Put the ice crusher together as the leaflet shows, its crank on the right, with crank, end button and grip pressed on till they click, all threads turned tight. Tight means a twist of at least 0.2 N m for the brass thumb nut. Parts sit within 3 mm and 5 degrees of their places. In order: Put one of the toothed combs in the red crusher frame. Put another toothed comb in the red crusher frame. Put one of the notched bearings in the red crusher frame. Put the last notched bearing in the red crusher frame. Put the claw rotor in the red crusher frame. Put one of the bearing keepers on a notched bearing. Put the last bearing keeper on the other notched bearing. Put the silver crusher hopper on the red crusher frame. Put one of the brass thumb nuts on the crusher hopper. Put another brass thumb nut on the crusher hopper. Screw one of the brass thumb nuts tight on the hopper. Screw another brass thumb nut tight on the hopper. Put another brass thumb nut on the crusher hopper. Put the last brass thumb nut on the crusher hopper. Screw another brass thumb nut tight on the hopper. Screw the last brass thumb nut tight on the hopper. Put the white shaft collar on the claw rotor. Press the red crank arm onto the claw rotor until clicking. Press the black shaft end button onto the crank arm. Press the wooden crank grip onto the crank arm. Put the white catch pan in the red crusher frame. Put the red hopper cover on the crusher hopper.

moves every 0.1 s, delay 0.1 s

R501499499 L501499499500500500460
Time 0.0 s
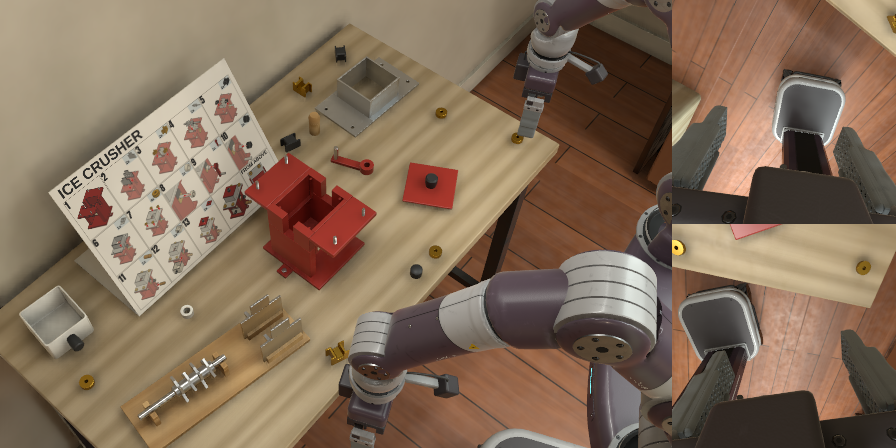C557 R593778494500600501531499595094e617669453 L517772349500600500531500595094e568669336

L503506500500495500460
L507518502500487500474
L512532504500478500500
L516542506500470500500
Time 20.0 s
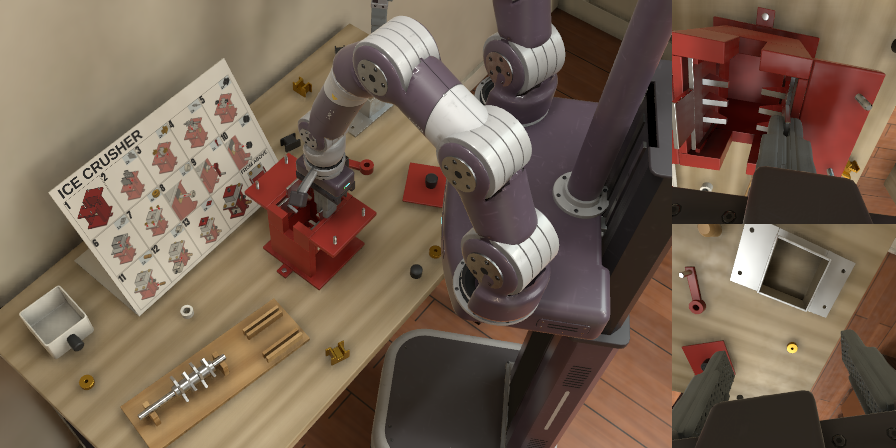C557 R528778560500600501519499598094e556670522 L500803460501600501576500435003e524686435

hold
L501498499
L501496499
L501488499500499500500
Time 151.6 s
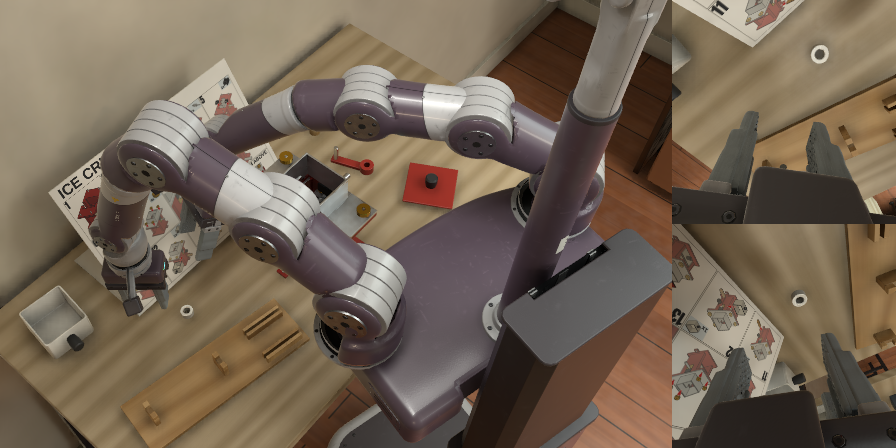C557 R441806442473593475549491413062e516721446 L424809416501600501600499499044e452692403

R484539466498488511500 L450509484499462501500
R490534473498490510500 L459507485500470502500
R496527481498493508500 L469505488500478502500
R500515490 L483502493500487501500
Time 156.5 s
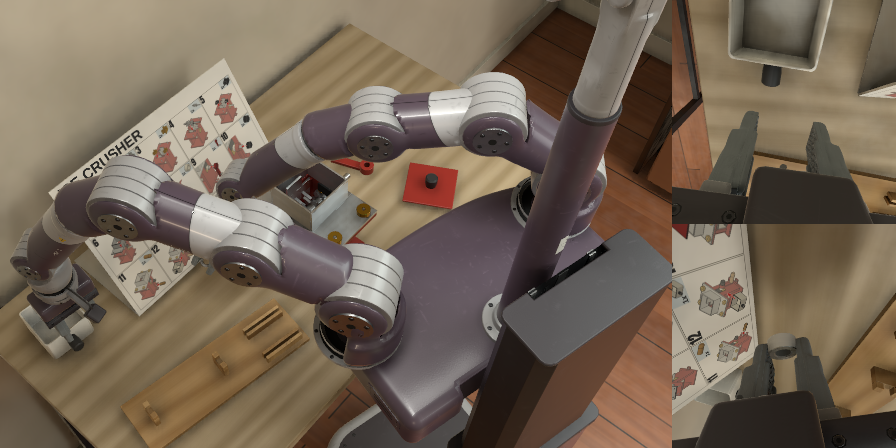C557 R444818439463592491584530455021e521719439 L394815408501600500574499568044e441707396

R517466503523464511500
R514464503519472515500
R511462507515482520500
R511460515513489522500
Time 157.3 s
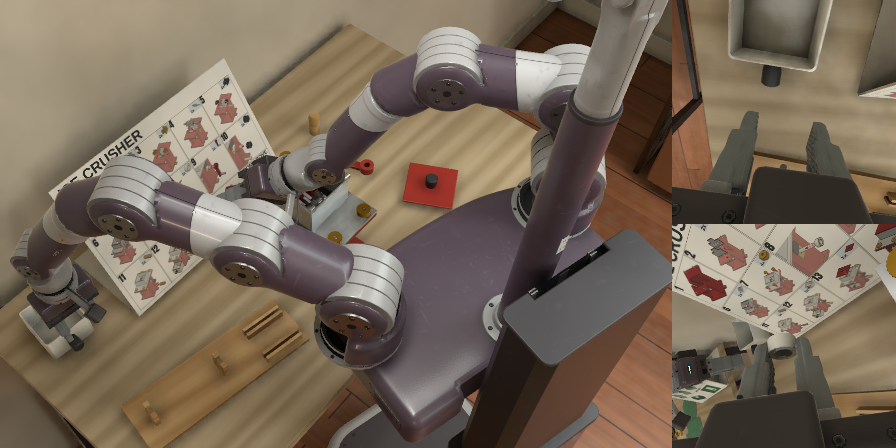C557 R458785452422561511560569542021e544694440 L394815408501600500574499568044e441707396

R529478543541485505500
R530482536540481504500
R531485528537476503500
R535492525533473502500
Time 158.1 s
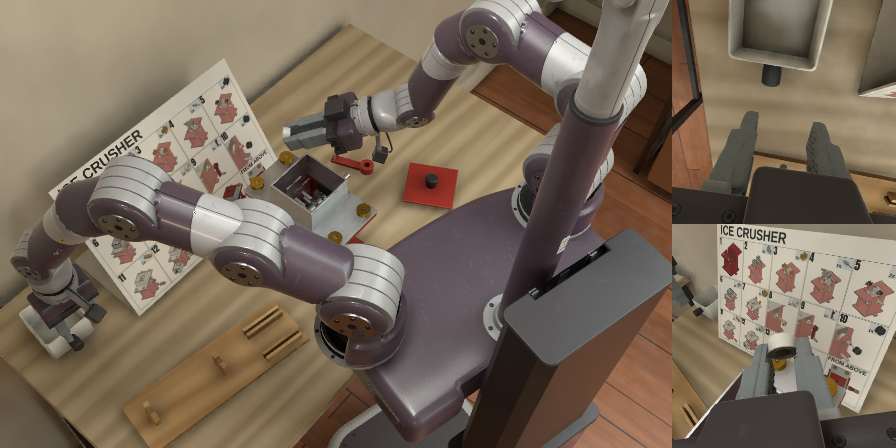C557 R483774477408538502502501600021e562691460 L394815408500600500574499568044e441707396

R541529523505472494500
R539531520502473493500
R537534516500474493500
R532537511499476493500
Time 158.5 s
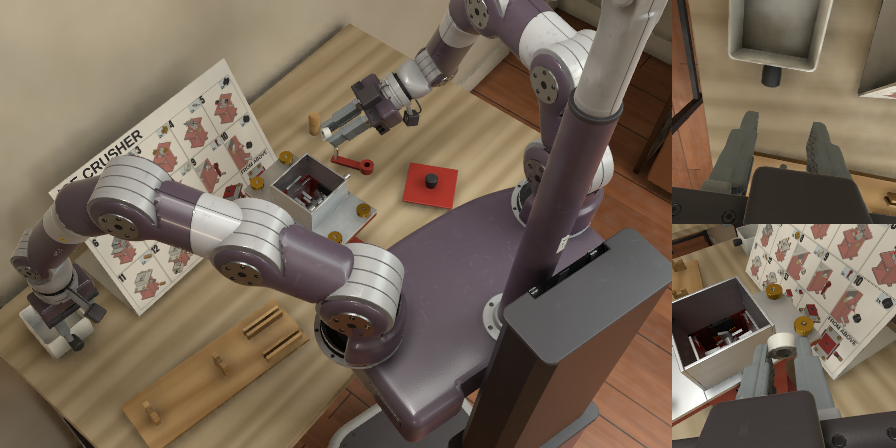C557 R502788489420548464455491589021e566700480 L394815408500600500574500568044e441707396

R528539508498477494500
R521536503498481495500
R515530499499486496500
R508518498500492498500
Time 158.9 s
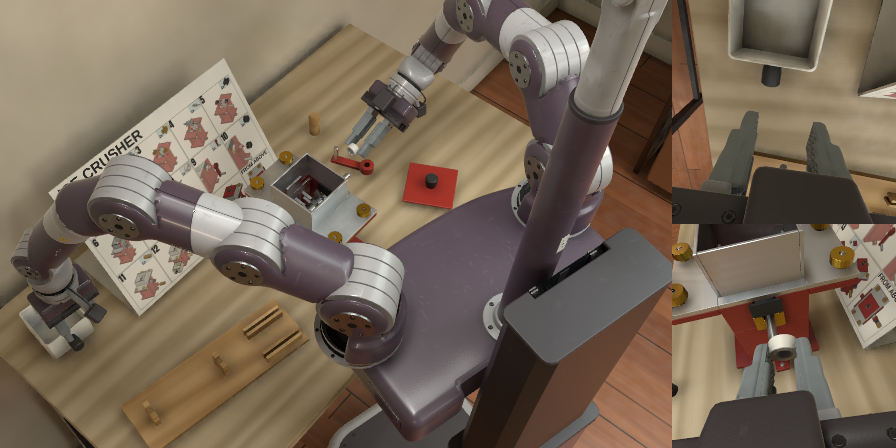C557 R514804492440552439428498569021e565716493 L394815408500600500574500568044e441707396

hold
hold
hold
hold
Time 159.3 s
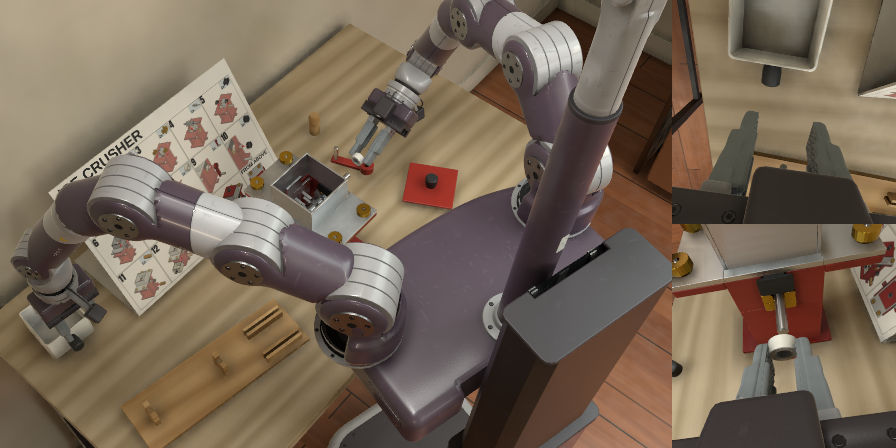C557 R516808492446553435423500564021e564721495 L394815408500600500574499568044e441707396

R499506497496500502500
R496512493493501504500
R494512492494501504500
R495509492496501503500
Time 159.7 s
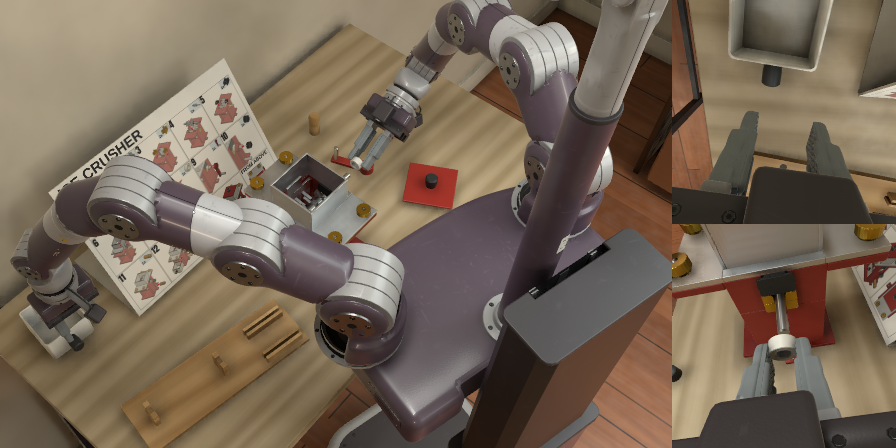C557 R515811491444548432423501564021e564726496 L394815408500600500574499568044e441707396

R496504492
R496500493
R496499494
R496499494
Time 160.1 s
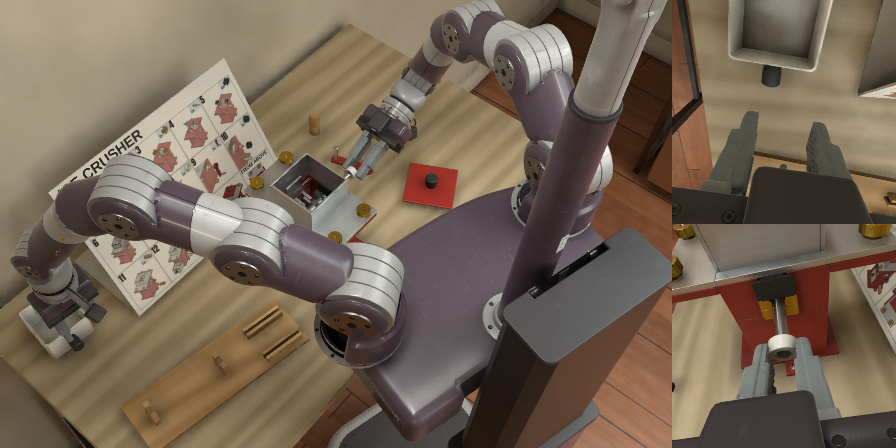C557 R512814487442544431424502565021e562729496 L394815408500600500574499568044e441707396

R498499496
hold
R502499499
hold
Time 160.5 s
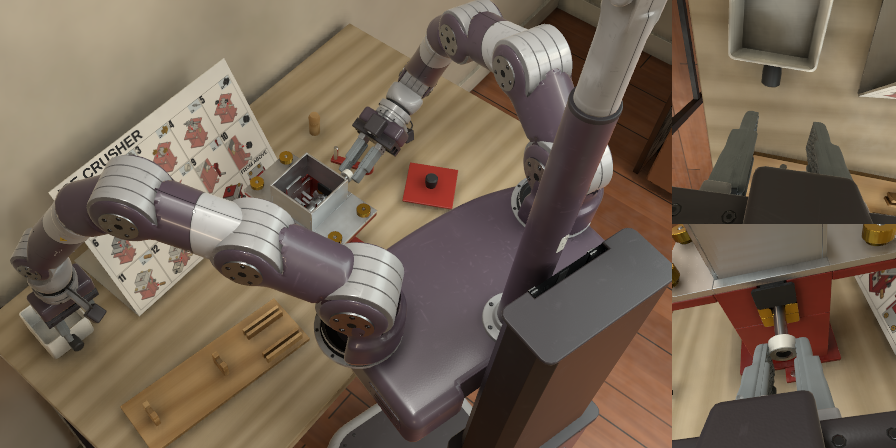C557 R511814486442544431424502565021e561729495 L394815408500600500574499568044e441707396

hold
hold
R494499492
R488499484
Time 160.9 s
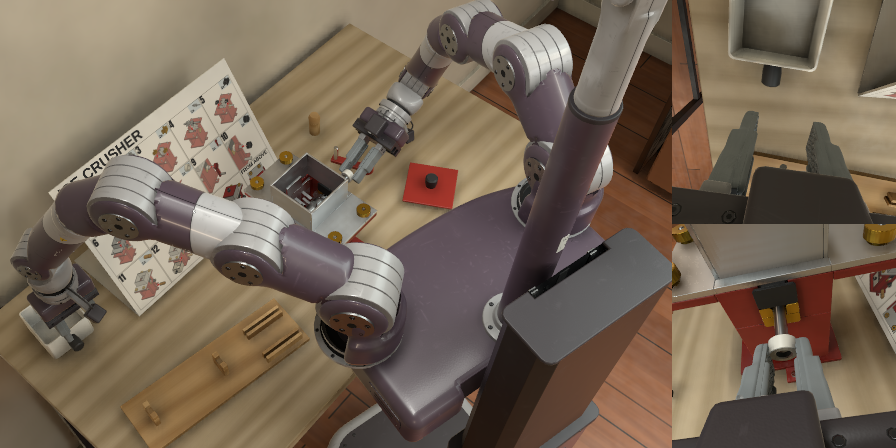C557 R511814486442544431424502565021e561729495 L394815408500600500574499568044e441707396

R487498482
R490498485
R495499492
hold
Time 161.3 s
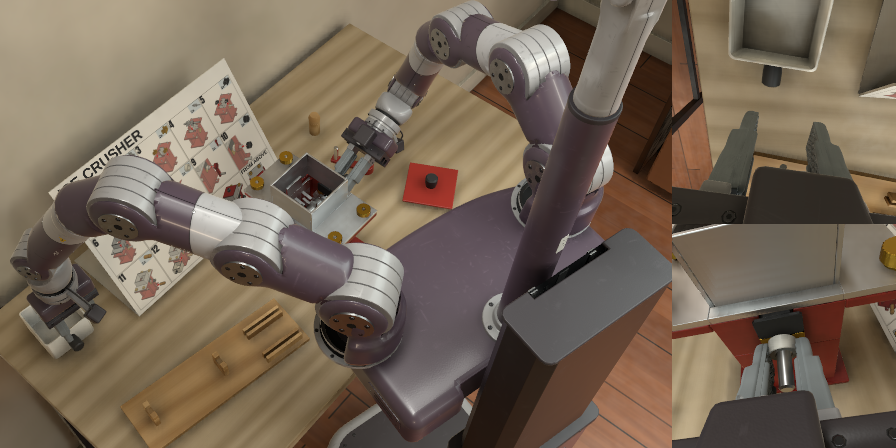C557 R505814479443545431424502565021e557727492 L394815408500600500574499568044e441707396

R501498499499500501500
hold
R501499499499500500515
hold
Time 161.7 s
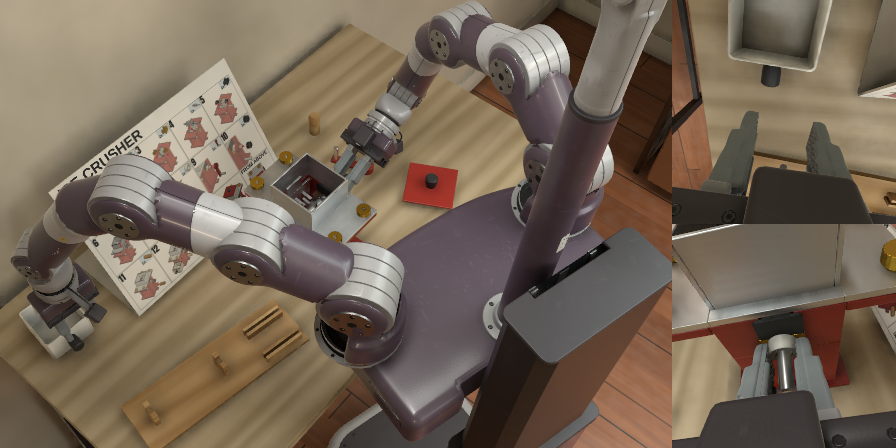C557 R505813479442544431424502565021e556727492 L394815408500600500574499568044e441707396

hold
hold
R503498502
R508494508
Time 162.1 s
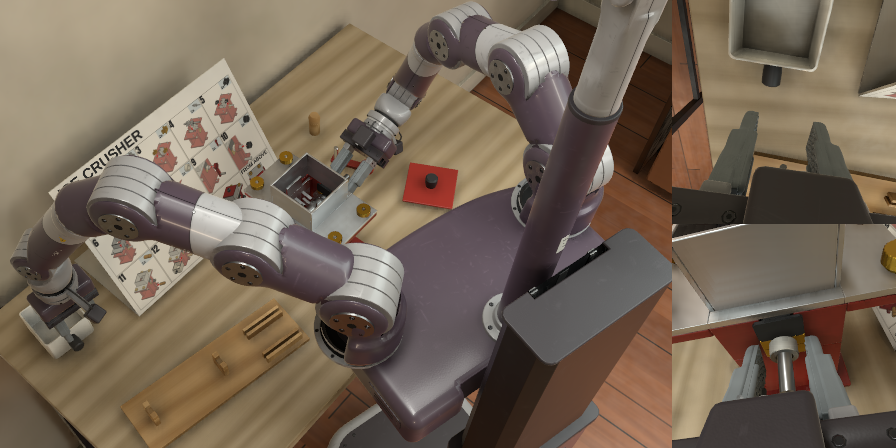C557 R505813478442544431424502565036e556728492 L394815408500600500574499568044e441707396

R514490515502500501526
R519488522509502507500
R520488525518502513500
R516492523527499517500
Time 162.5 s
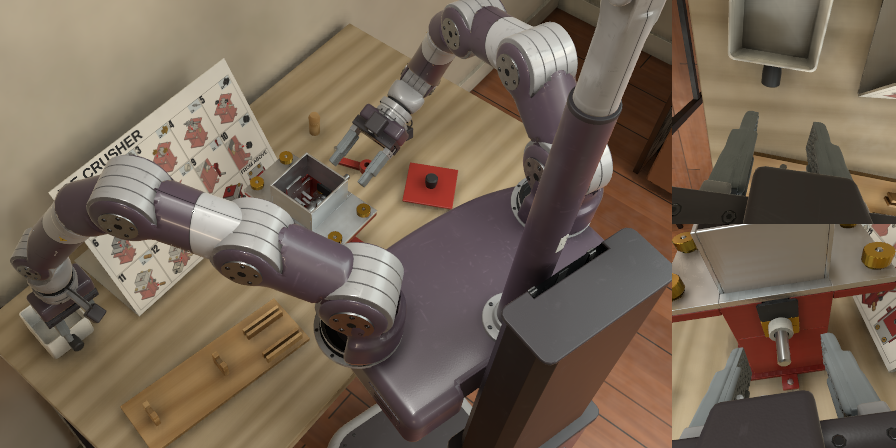C557 R511809486438546436425491566062e561724494 L394815408500600500574499568044e441707396

R511497520533496518500
R507501518537492517500
R504504517539489515500
R503506515540486512500
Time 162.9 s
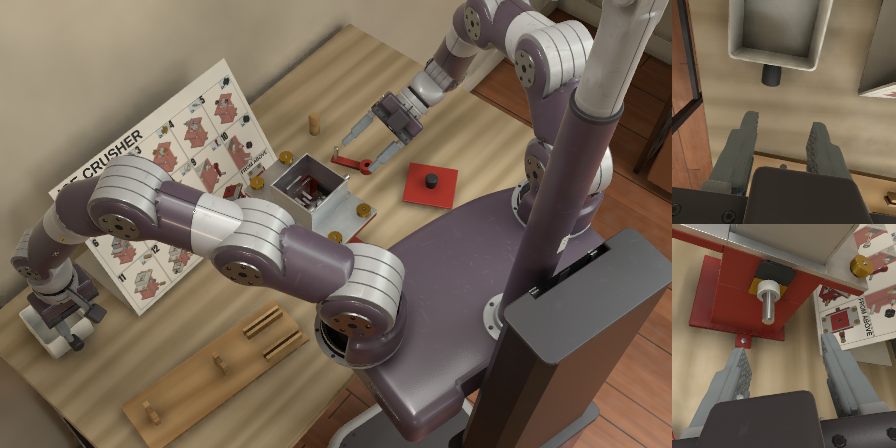C557 R515809495429555457430442542062e569717491 L394815408500600500574499568044e441707396

R504507515541484510500
R504508514541482507500
R504509514541480505500
R504510514540477502500
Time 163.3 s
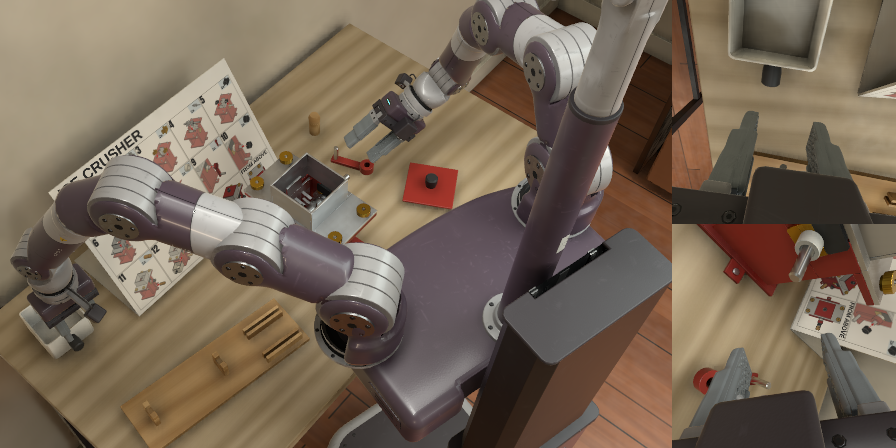C557 R515812501428564473436424490062e571715485 L394815408500600500574499568044e441707396

R504511515540475499500e500504484 Le500500500
R504513514538473497500
R504514514536472495500
R504515513534471493500
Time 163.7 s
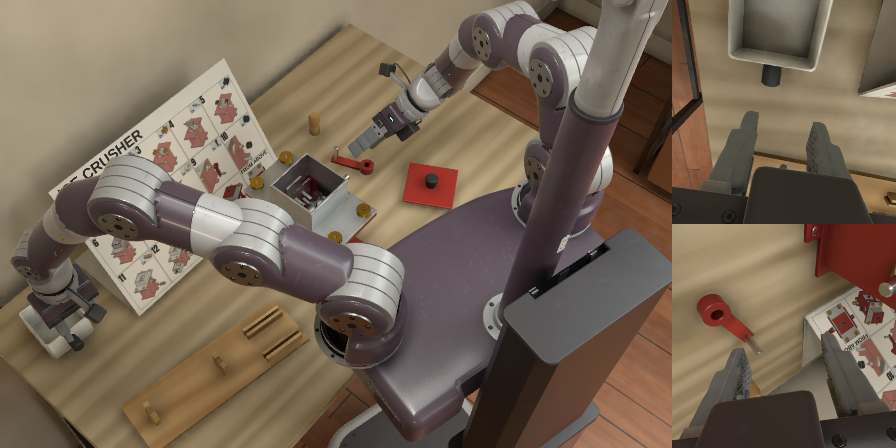C557 R517818508436576491456454423062e571717479 L394815408500600500574499568044e441707396

R505515511530472492500e494506497
R504514508524476493500e493505500
R503512505518481494500
R503507502510489496500
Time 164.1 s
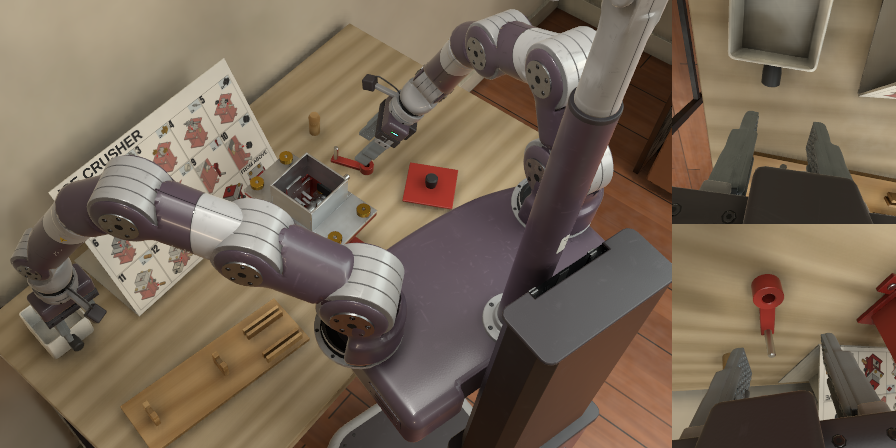C557 R518825512446584501489494401062e569719478 L394815408500600500574499568044e441707396

hold
hold
hold
R501507499499499500486
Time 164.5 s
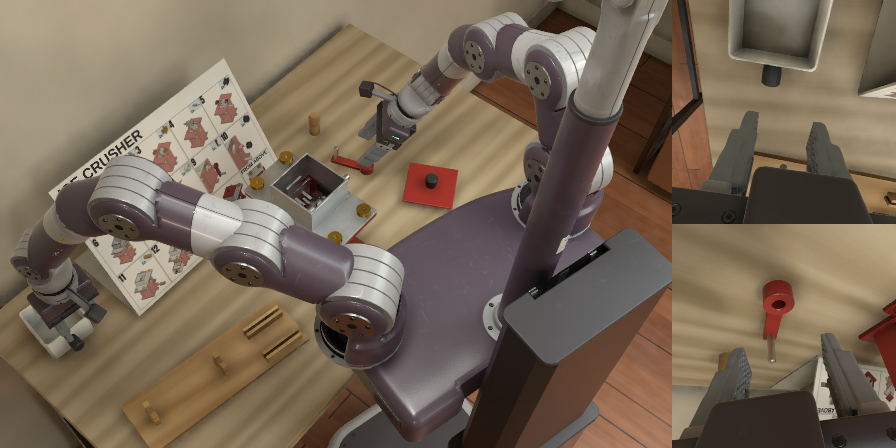C557 R518826513448585502496500400062e568720477 L394815408500600500574499568044e441707396

R501516498
R501523498500498500500
R502525498
R502521499
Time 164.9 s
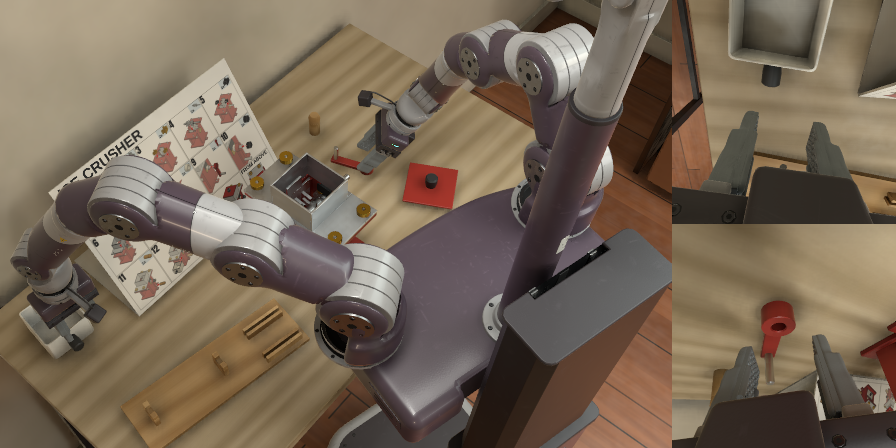C557 R518834512448585500498499400048e567726479 L394815408500600500574499568044e441707396

R502515500
R501507500
hold
hold
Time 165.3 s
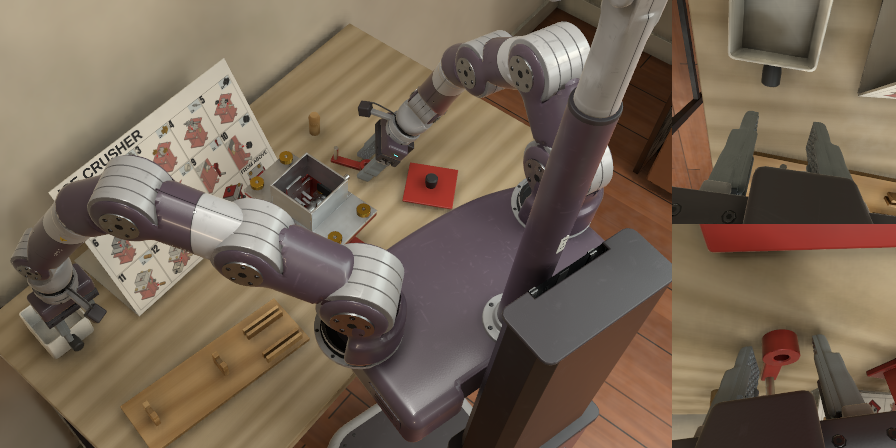C557 R518840512448585500498499400048e567732480 L394815408500600500574499568044e441707396

R502499500500500500460
R502500500500500500460
R501500499500500500469
hold
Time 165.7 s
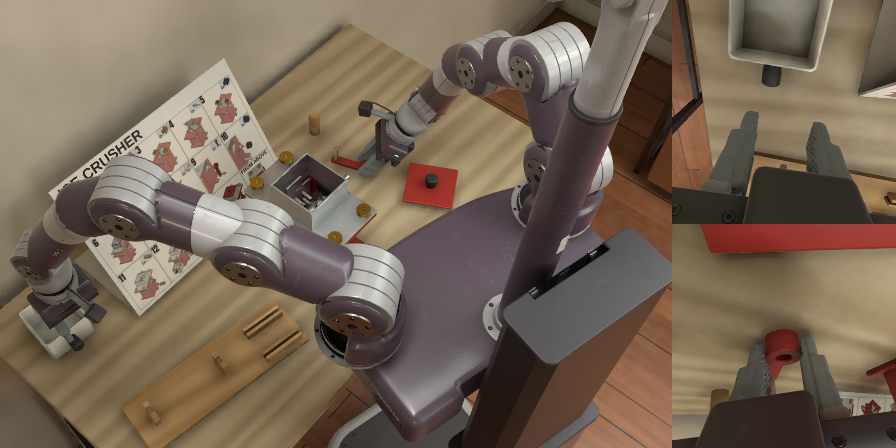C557 R518840512448585500498499400029e567732480 L394815408500600500574499568044e441707396

hold
hold
R501490498496505502500
R500481497491511504500
R500474494482519506500
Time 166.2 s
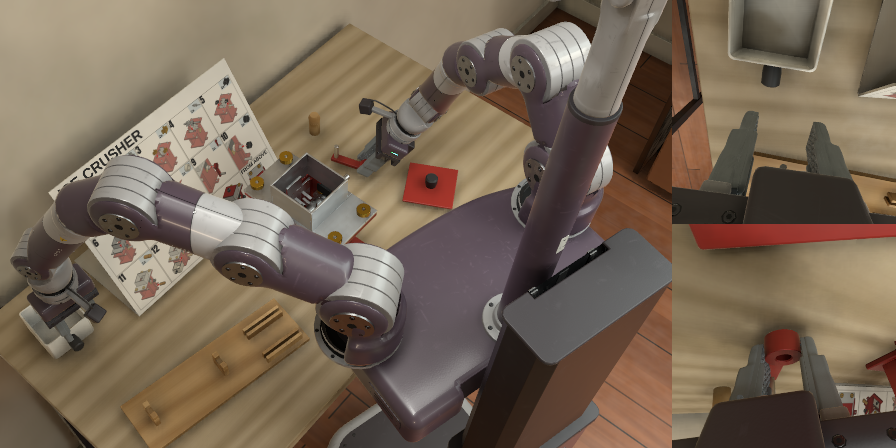C557 R518837512446584500493495400029e567731480 L394815408500600500574499568044e441707396

R501470490474526507500
R501468488469530507500
R502467485465531507500
R503469483462530505500
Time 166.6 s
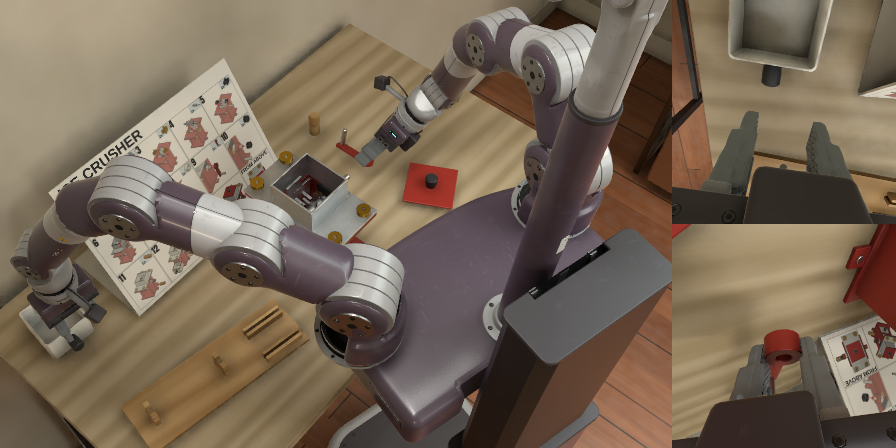C557 R518826508438578492462462415029e569721481 L394815408500600500574499568044e441707396

R504470482460528503500
R504473481459526500500
R504475481458524497500
R504478481457522495500
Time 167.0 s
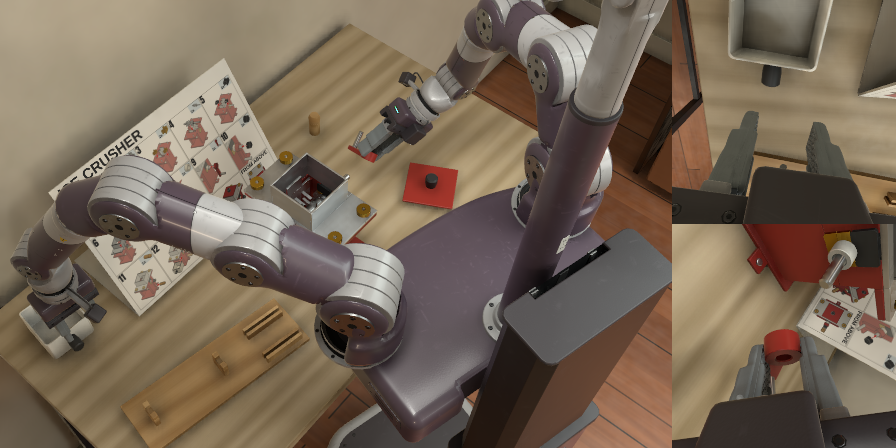C557 R519812499429566477436425481029e572713485 L394815408500600500574499568044e441707396

R503482481457519493500
R501486482459516490500
R500491485462512489500
R499495488468508489500
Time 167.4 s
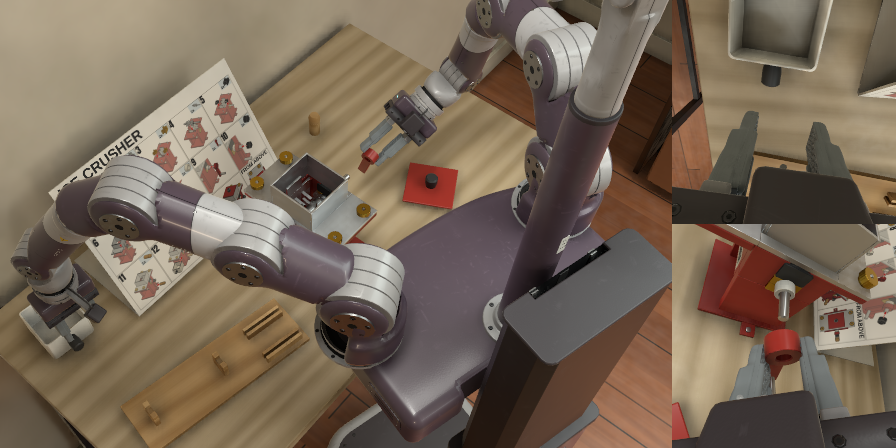C557 R520805492428556458430442543029e572710489 L394815408500600500574499568044e441707396

R499498492476505491500
R500499496488503495500
hold
R501499498499500500500
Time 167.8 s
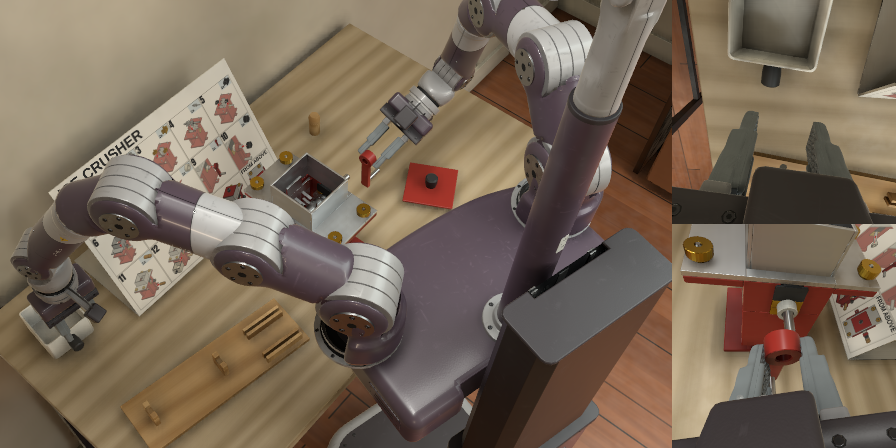C557 R519805489431550447429466561029e570713493 L394815408500600500574499568044e441707396

R501499499
hold
hold
R495509501
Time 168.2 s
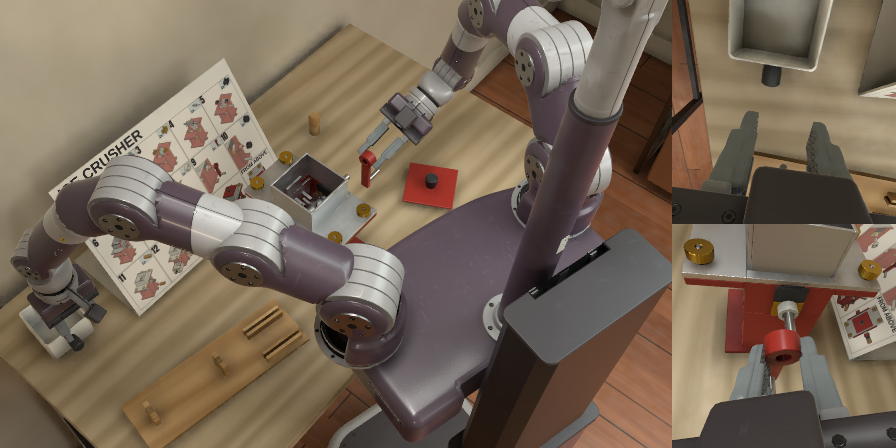C557 R519805489431550447428466561029e570713493 L394815408500600500574499568044e441707396

R489518501
R486521501500501501500
R487519501
R490511497
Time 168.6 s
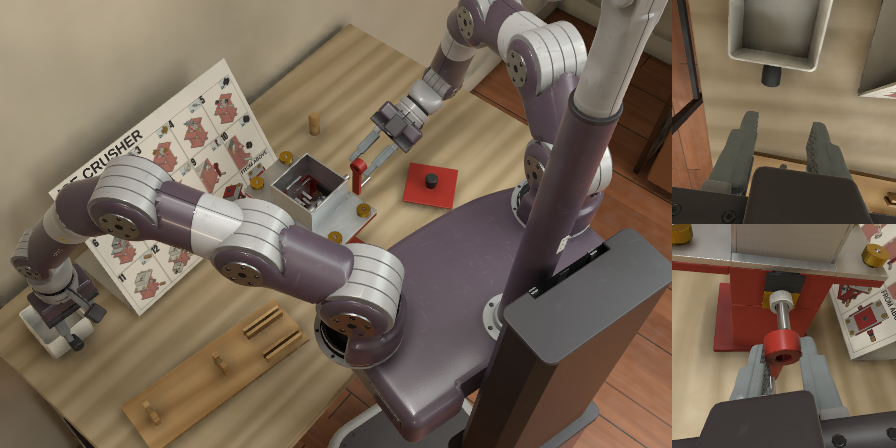C557 R514812489431549447429466561029e567720495 L394815408500600500574499568044e441707396

R493503494
R495499493
R496499493
R498499496
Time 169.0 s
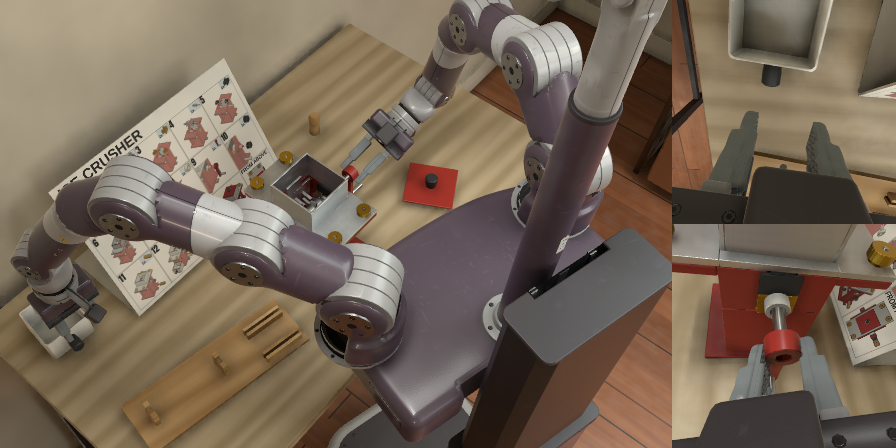C557 R511814487431549447429466561029e564723494 L394815408500600500574499568044e441707396

R500499498
hold
hold
R495499493
R490499486
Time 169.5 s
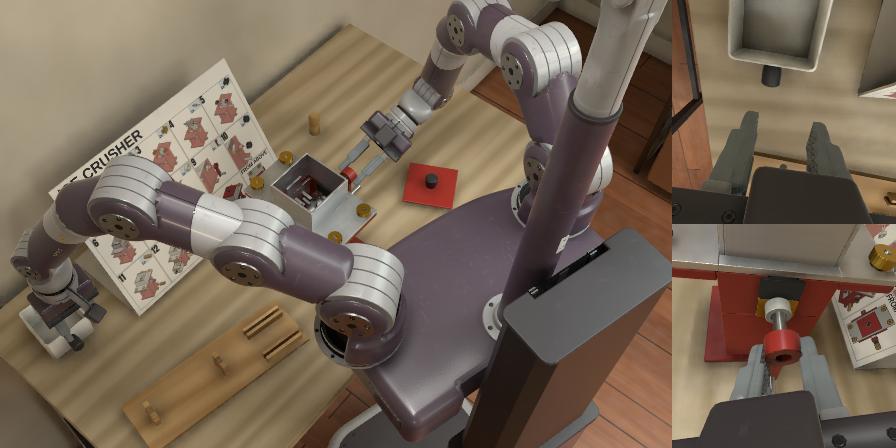C557 R510814486431549447429466562029e563722493 L394815408500600500574499568044e441707396

R490498486
R492498489
R494499491
R493499488
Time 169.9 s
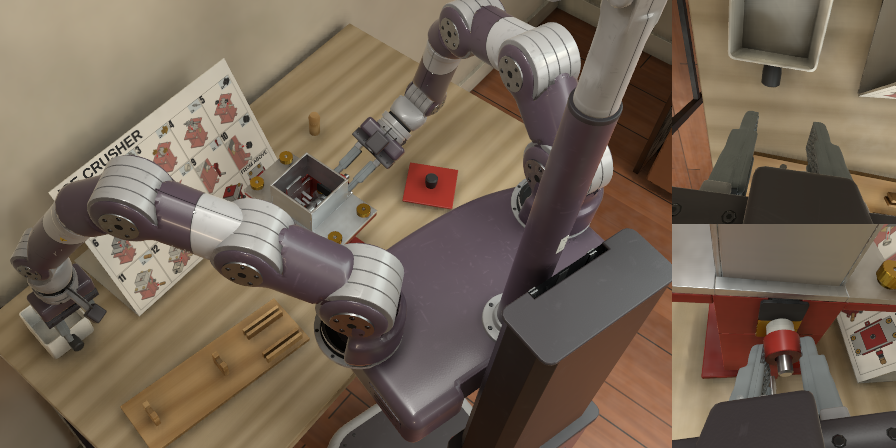C557 R506814482431550448429466562029e560721491 L394815408500600500574499568044e441707396

R492499488
L498501496500500500500
L498501496
hold
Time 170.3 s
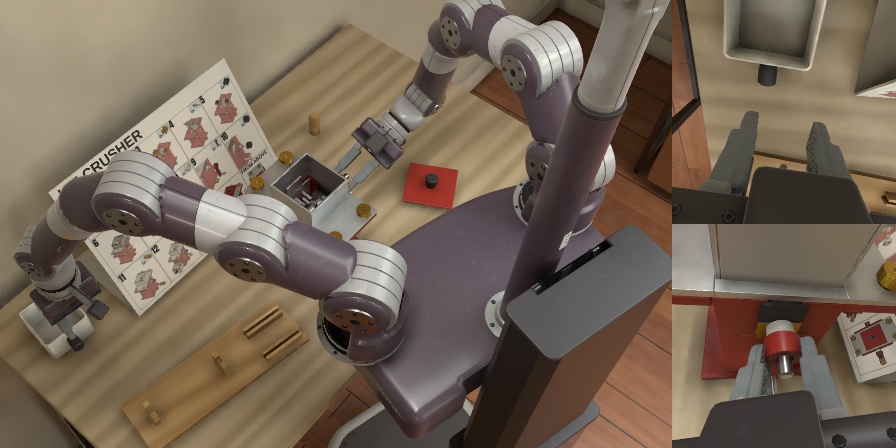C557 R506814482431550448429466562029e559721490 L395814409500600500574500567044e441707396

hold
R497500493
R501500497
R504499501
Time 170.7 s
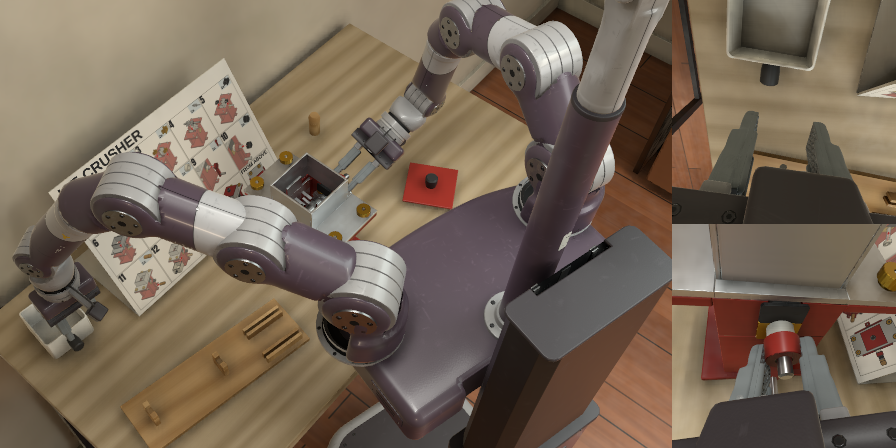C557 R506814482431550448429466562028e559721490 L394814408500600500574500568044e441707396

R506499505500499501500
R506499506
hold
L502498501
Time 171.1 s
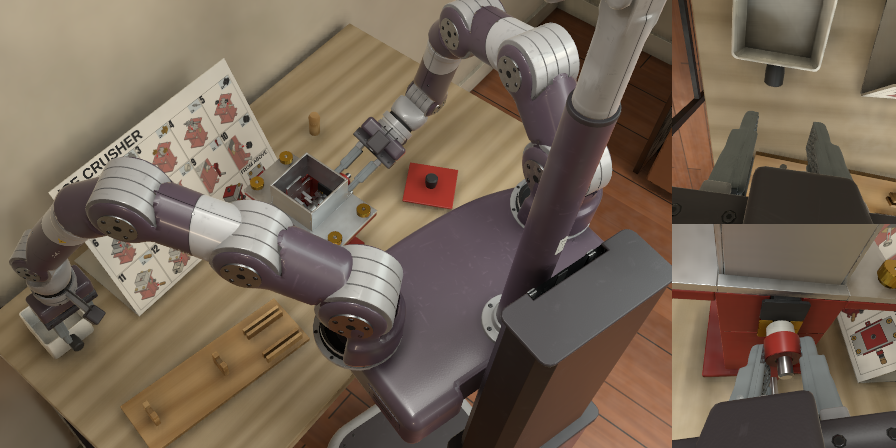C557 R507814482431549447429465561028e560722492 L393815407500600500574500568044e441707396

hold
R503499502
R501499500
R500499498500500500513
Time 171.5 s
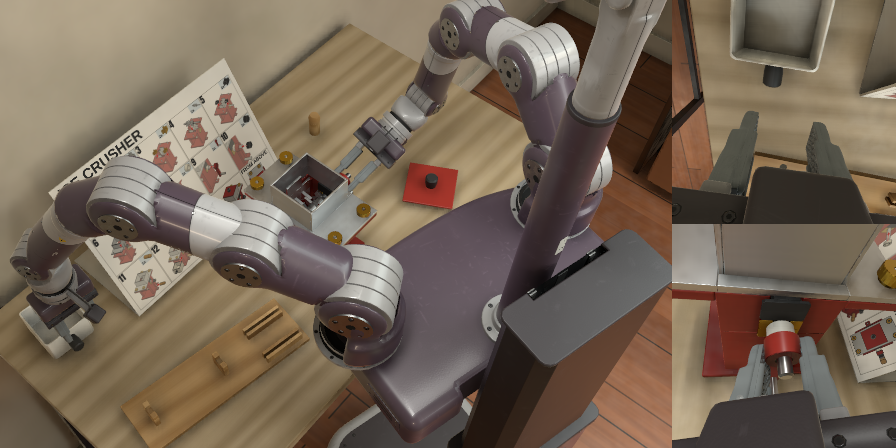C557 R507814482431549447429465561028e560722492 L394815408500600500574500568044e441707396

R499499498
hold
hold
R503498500
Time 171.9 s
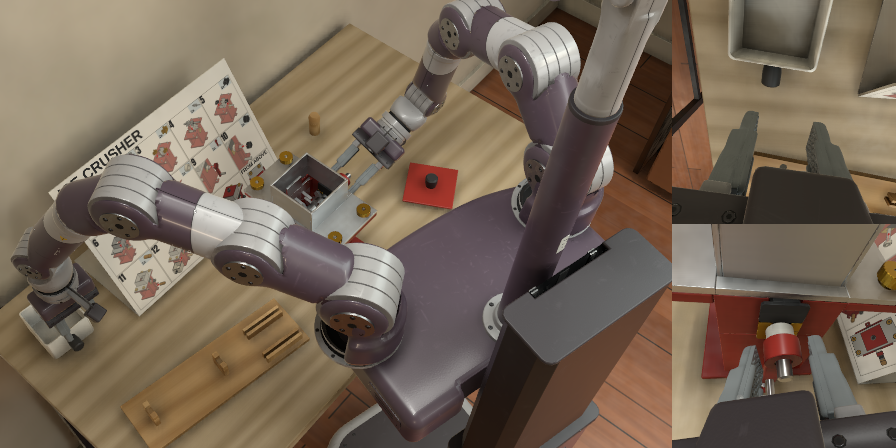C557 R506814482431549447429465561041e560722491 L394815408500600500574500568044e441707396

R509495506
R517492512499501499500
R522490514494506493500
R525490512487512486521
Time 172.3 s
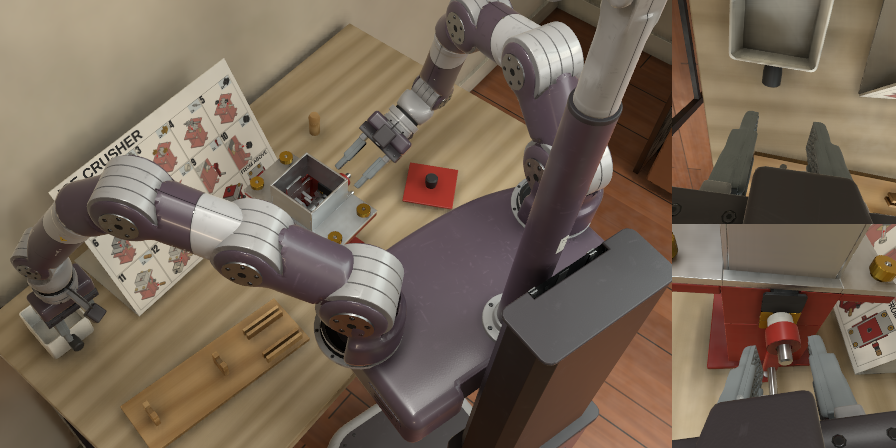C557 R511812485431550448429468563041e563720492 L394815408500600500574500568044e441707396

R526493504480518478500
R526496495475523472500
R525499487473525470500
R524502482474524470500
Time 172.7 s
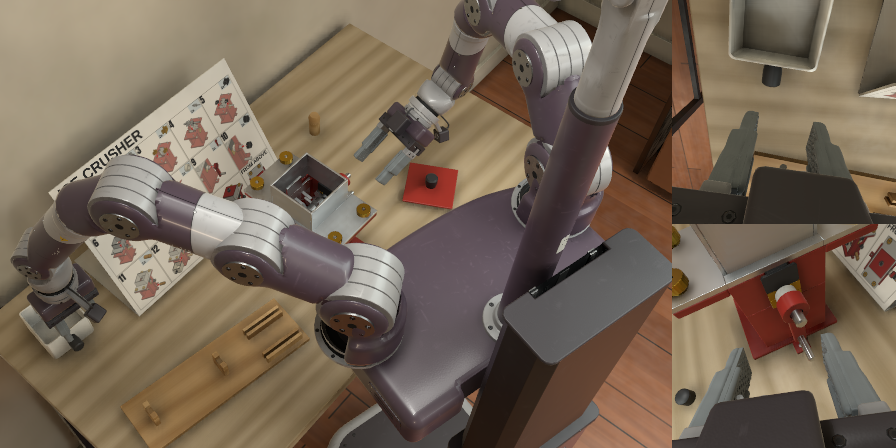C557 R521810486435558451448513585062e568712494 L394815408500600500574500568044e441707396

R523504477474524469500
R522504474475524468500
R521505471477524468500
R519505468479523468500
